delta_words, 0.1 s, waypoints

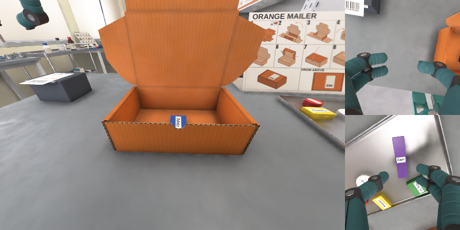R 468 104 132, 1 100 1, -56 1 -83, 46, tips 0 -32 145, 12 31 146, -12 31 147. L -247 -10 220, -3 97 26, 100 3 1, 45, tips 0 32 130, 12 -30 130, -12 -30 130. Base. Head 0 34. Camera 189, 0 56 83, 100 0 0

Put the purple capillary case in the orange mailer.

R right 10 down 57 near 1 ccw 4t500500500i500500500m500500500 L down 1 open 1t500501499i500500500m500500500 B500500500 E501500
